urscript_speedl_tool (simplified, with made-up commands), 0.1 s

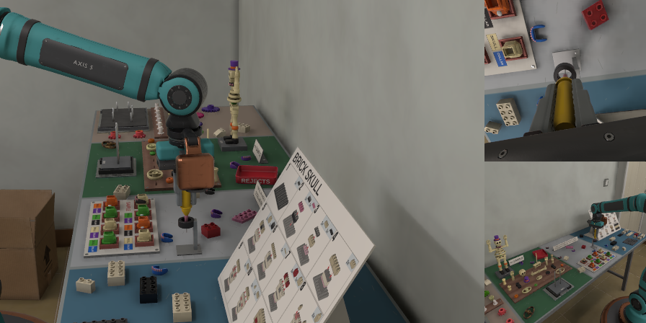R -113 522 1305, 0 100 0, 97 0 24, 18. Base. Camera 641, 0 32 95, 100 0 0

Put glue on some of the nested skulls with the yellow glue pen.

speedl(in_tool([0.005, -0.002, 0.059, 0.00, 0.00, 0.00]), a=5)
rq_move(223)
set_base([0.000, 0.000, 0.00])
